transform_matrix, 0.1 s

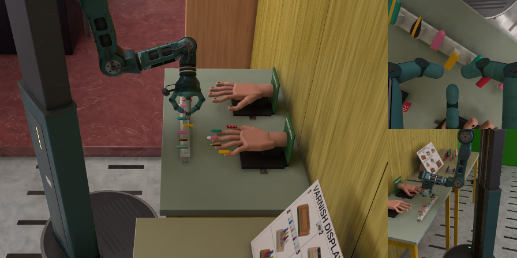R 311 -200 87, -5 -7 -100, 54 84 -8, 28, tips 0 -22 136, 19 11 136, -19 11 136. Base. Camera -514 -1333 1151, 47 62 -63, 81 -59 3
matrix: -0.842 0.537 -0.048 0.311 0.539 0.840 -0.065 -0.200 0.005 -0.081 -0.997 0.087; gripper: 0.028; thumb: 0.000 -0.022 0.136; index: 0.019 0.011 0.136; middle: -0.019 0.011 0.136
base: 0.000 0.000 0.000

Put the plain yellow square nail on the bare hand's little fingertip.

matrix: -0.837 0.543 -0.071 0.311 0.547 0.836 -0.040 -0.199 0.038 -0.072 -0.997 0.067; index: 0.019 0.011 0.137; middle: -0.019 0.011 0.137
